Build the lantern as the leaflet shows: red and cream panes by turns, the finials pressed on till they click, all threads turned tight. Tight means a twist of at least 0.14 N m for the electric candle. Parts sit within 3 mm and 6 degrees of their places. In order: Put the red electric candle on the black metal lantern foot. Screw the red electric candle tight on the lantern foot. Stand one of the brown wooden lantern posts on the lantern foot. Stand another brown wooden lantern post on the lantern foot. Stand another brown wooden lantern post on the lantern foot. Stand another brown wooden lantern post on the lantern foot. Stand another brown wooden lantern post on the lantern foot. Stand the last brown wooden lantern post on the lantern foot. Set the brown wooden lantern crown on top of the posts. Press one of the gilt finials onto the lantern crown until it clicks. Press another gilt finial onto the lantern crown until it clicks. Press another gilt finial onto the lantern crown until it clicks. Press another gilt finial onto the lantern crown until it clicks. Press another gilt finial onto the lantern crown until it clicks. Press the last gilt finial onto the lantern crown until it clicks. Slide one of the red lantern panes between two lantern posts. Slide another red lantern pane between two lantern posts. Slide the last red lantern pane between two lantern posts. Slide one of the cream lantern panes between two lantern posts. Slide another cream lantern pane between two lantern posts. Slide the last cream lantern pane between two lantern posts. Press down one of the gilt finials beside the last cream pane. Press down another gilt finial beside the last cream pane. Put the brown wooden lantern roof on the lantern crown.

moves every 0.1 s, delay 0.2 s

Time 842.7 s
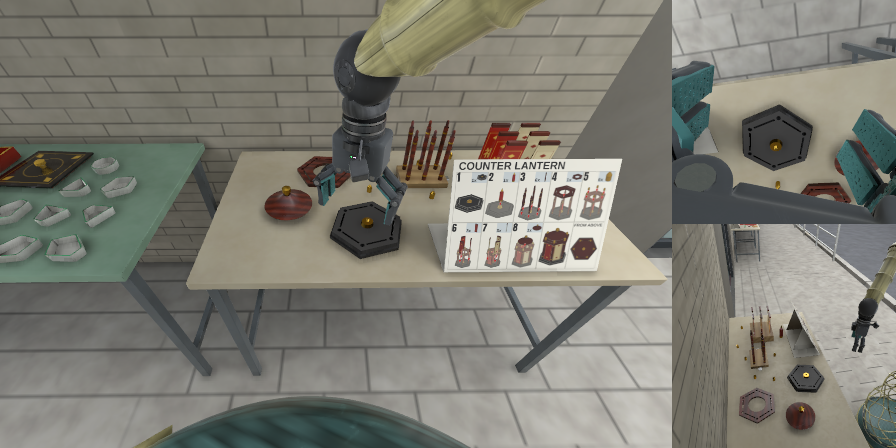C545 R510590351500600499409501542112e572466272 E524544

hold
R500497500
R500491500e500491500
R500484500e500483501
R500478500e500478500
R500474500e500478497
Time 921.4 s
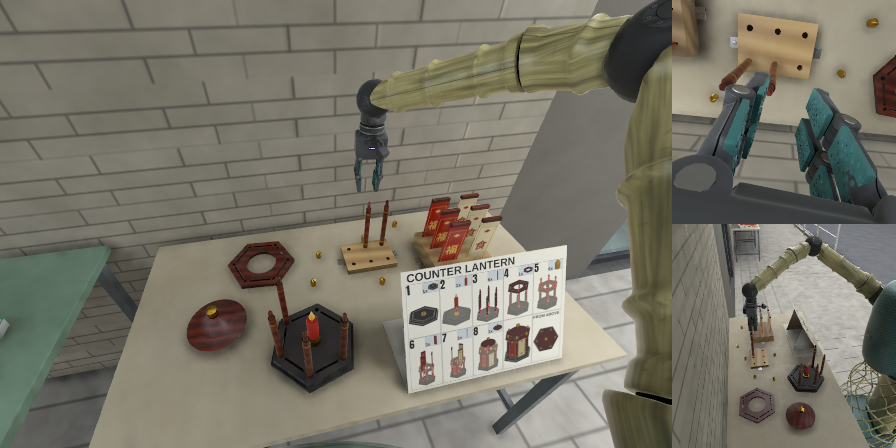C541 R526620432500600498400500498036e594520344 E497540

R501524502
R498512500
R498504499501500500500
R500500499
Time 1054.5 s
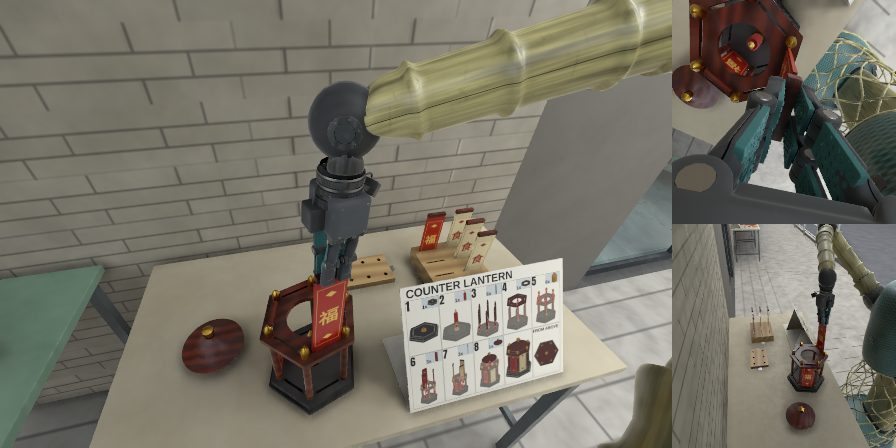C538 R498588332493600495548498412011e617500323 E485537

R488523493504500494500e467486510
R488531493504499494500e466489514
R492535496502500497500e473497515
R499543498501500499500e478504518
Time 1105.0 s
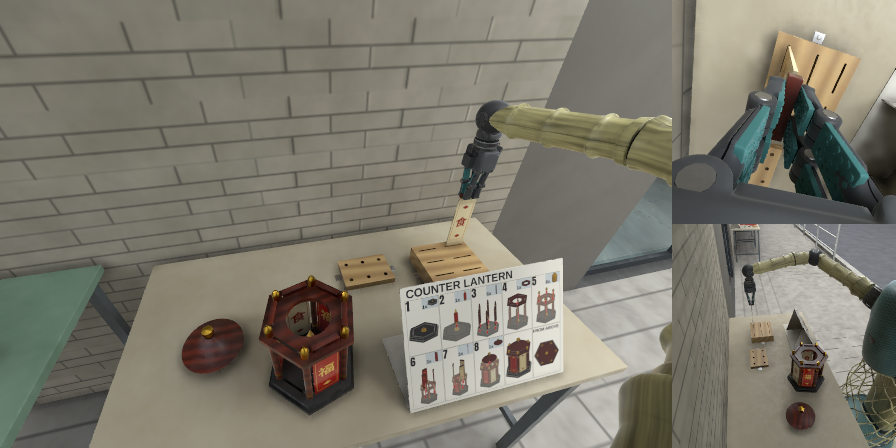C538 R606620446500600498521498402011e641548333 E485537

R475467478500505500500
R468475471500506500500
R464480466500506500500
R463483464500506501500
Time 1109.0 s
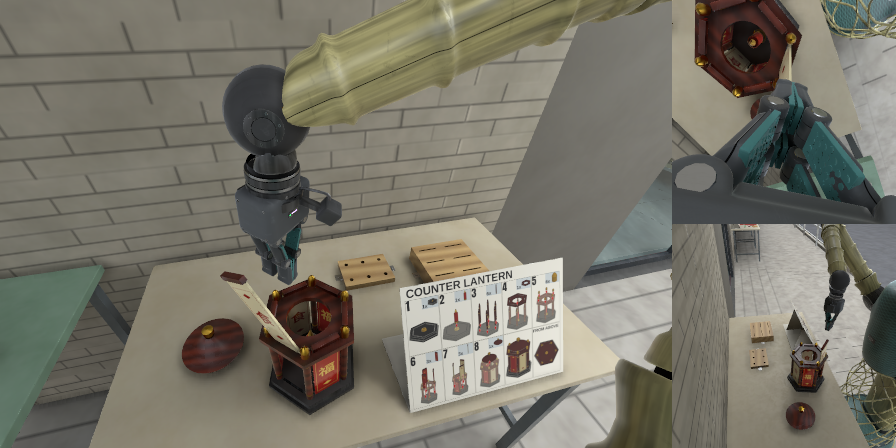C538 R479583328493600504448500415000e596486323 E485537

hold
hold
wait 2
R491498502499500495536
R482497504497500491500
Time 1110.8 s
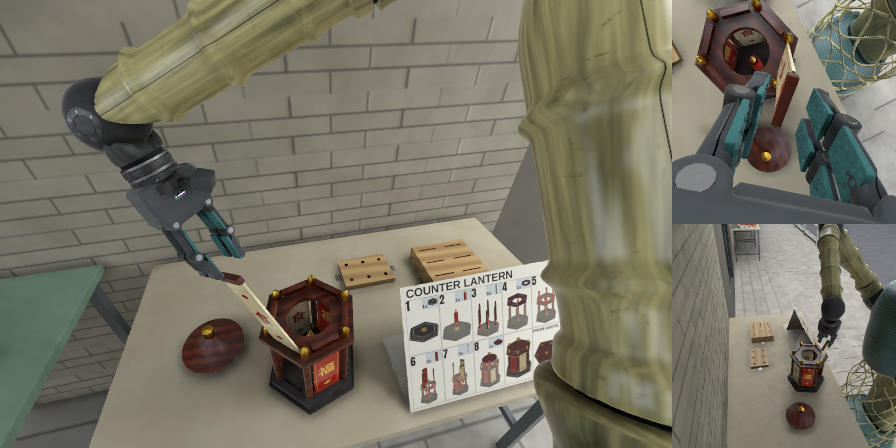C538 R451585335541590489450512414036e537484333 E485537

hold
hold
hold
hold
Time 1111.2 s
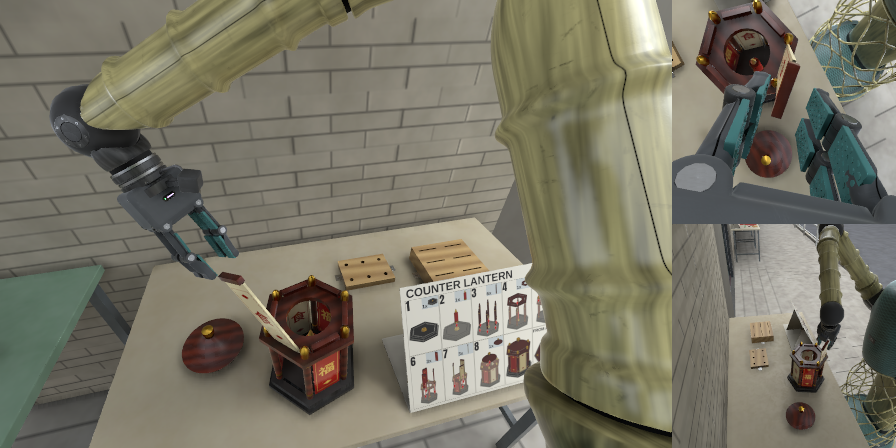C538 R450585336542590489450513414036e535485333 E485537

R504505497501501500500
R509511496502502500500
R508512497
R505510498
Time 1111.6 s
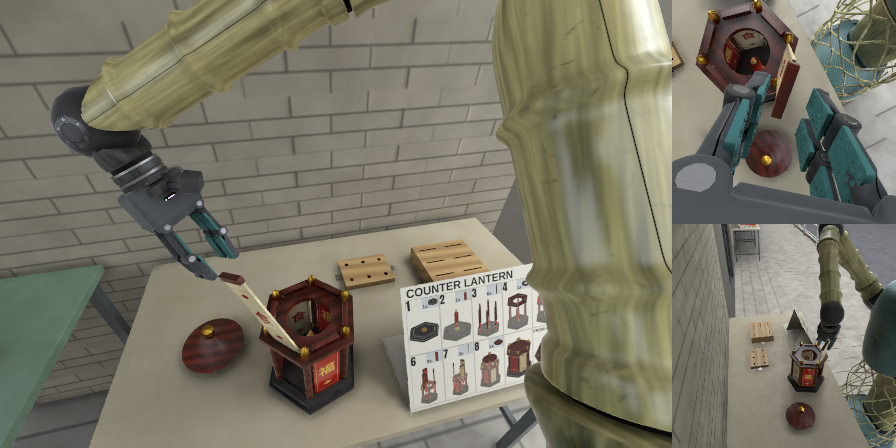C538 R452587335542590490449514415036e536484333 E485537

R504509499
R504508500
R503505500
R501502499
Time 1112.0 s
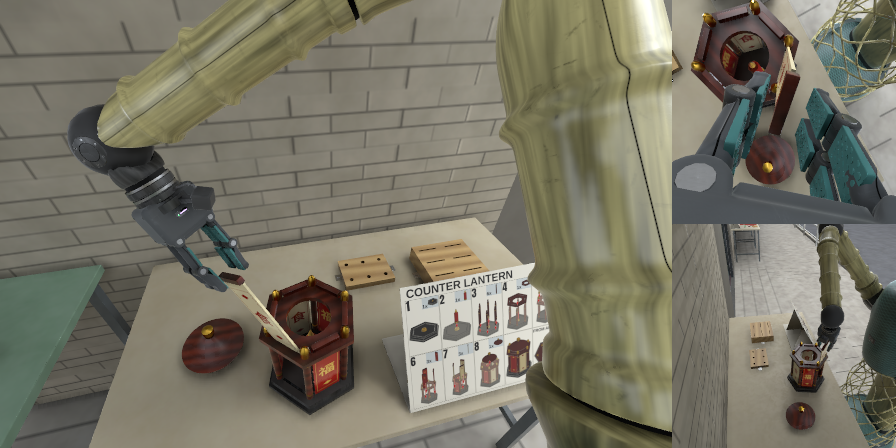C538 R454591334542590490448514416036e537485333 E485537

hold
R499500500500500500464
hold
hold
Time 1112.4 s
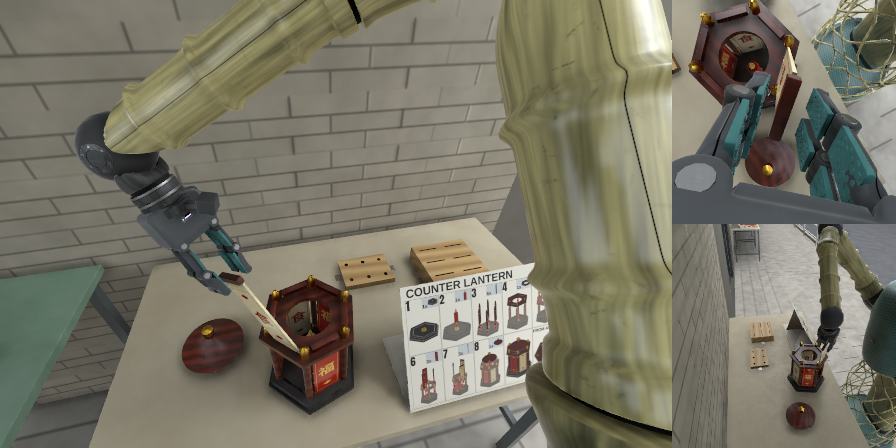C538 R455592334542590490448514416036e537485333 E485537

hold
hold
hold
hold
hold
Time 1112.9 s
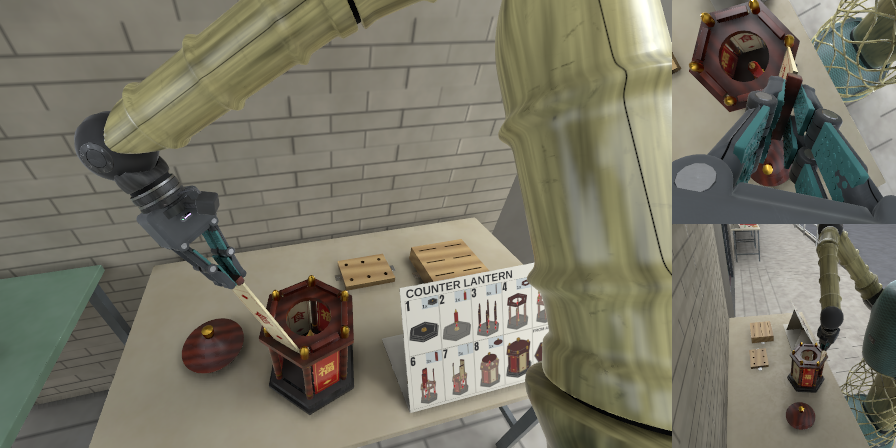C538 R454592334542590490448514416011e537485333 E485537

R499495499e502500501
R497490499e503499500
R497488500
R497488499
R501487499501500502500
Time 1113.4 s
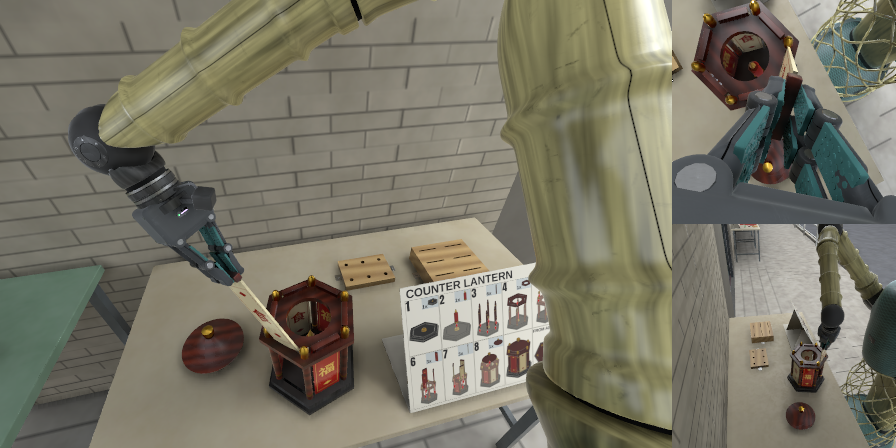C538 R454589334542590490448514416011e537484333 E485537

R505487499501500505500
R511489498501500507500
R515491498501500508500
R516492498501500509500e538498499
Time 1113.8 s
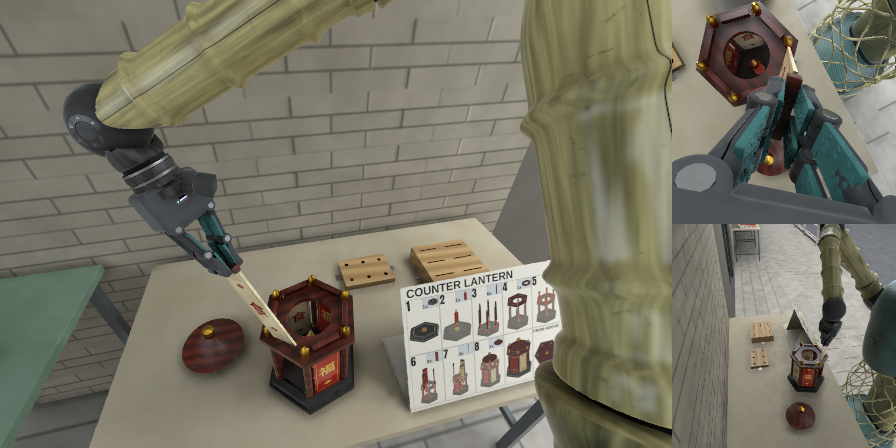C538 R457583334534594492447512416011e545482331 E485537

R516494498502500509500e539500499
R516495498502500509500
R516495497501500509500
R516495496502499509500
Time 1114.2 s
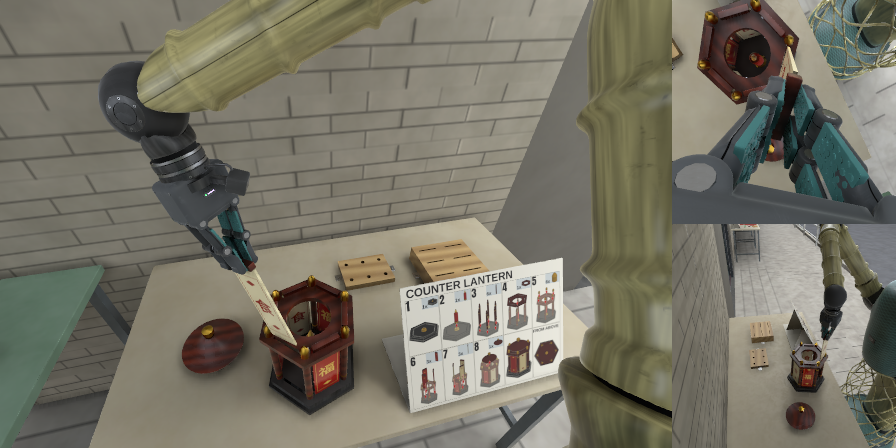C538 R464581333520598495446507416011e561481329 E485537

R516497496502499509500
R516498495502499508500
R516499494503500508500
R516499494503500508500e536506493
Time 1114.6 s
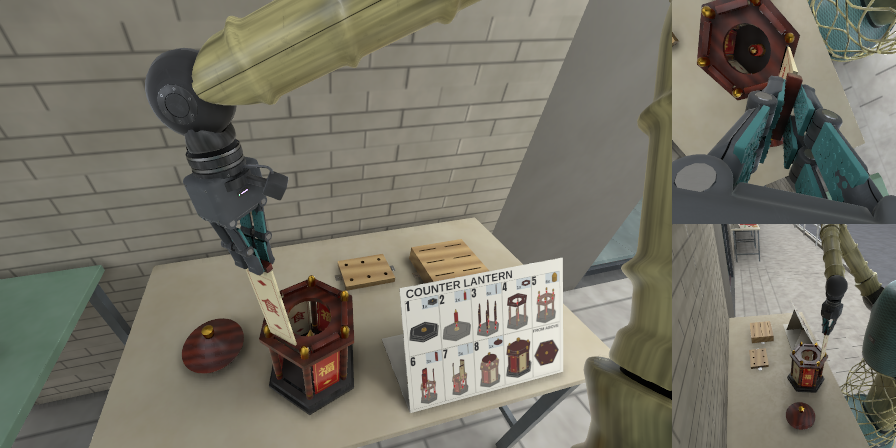C538 R471580330507600498447502415011e578481326 E485537

R516500494503499508500
R513504496503499507500
R509506496502500505500
R504504498501500502500
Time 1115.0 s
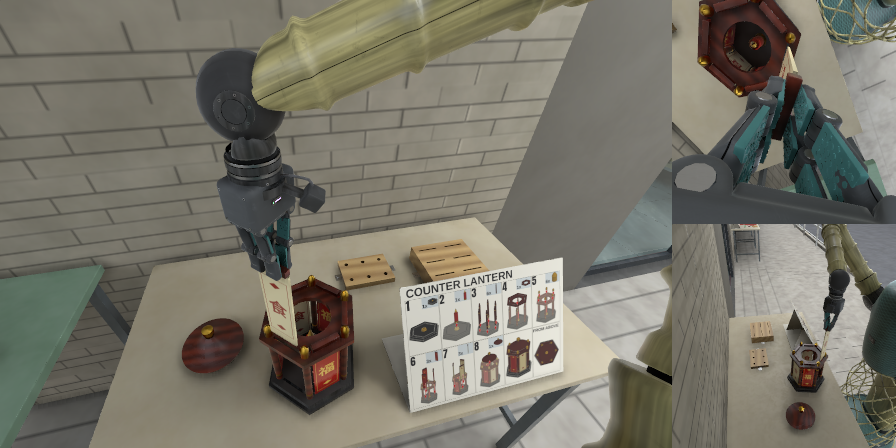C538 R477581328495600503447500415011e592484323 E485537

hold
R500500500
hold
R500500499
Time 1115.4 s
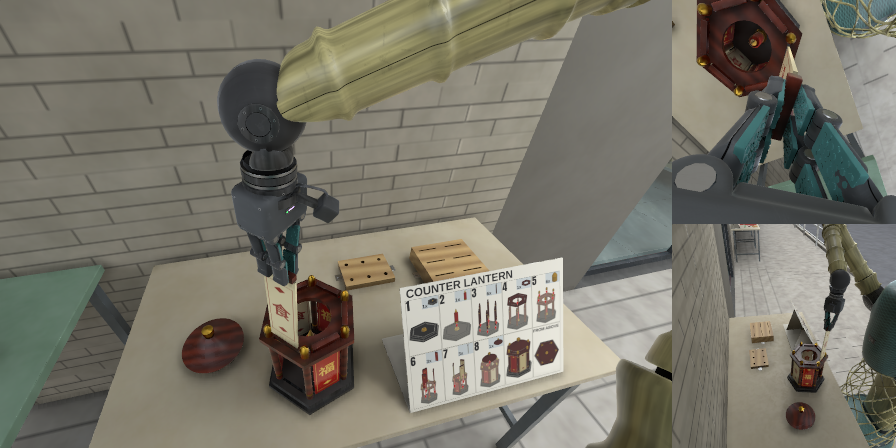C538 R478582328494600504447500415011e595484322 E485537

hold
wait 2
R500500499
R500500499500500501500
hold
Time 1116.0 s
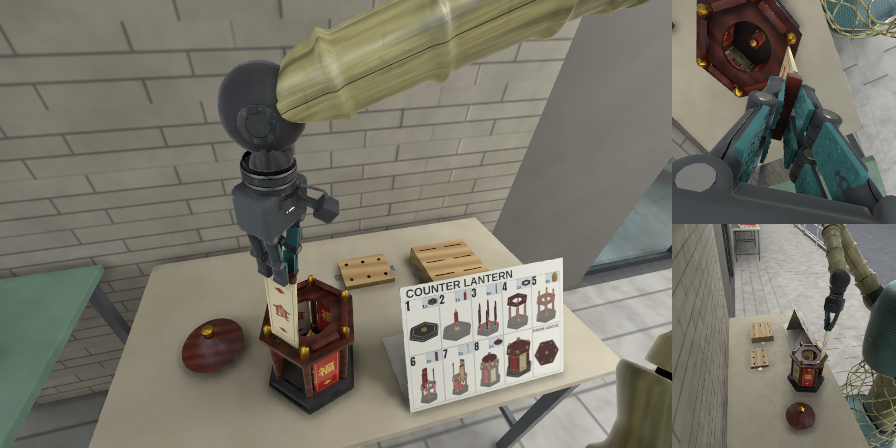C538 R478582328494600504447500415011e594484322 E485537

hold
R500504500
R499508500
R499507500
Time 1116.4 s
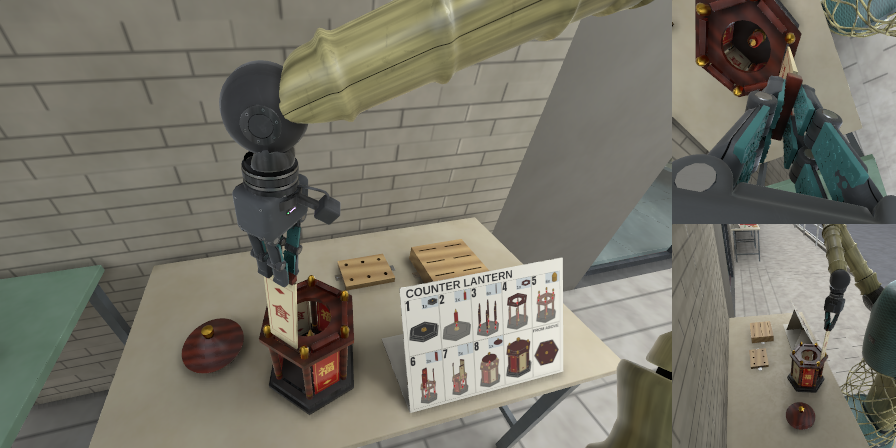C538 R478582328493600504447500415011e595485322 E485537

R500505500
R502503499
R503501498
R502501498
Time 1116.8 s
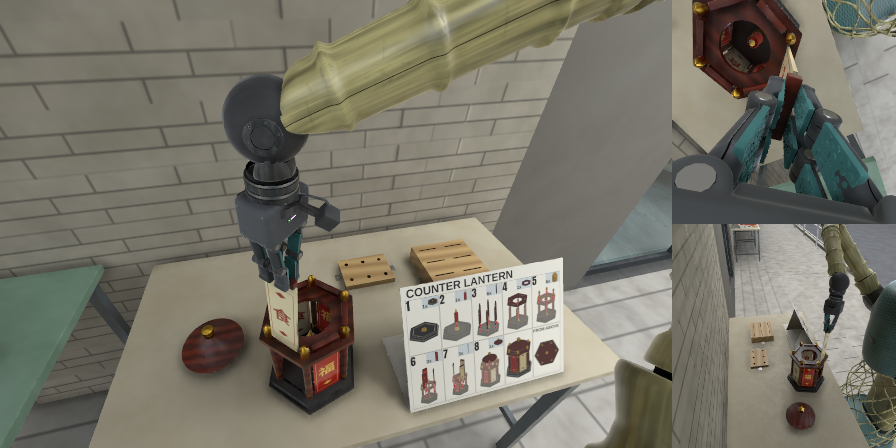C538 R479585328493600504447500415011e594485323 E485537

R500503499
R499505500
R499505500e497503505
R499503500
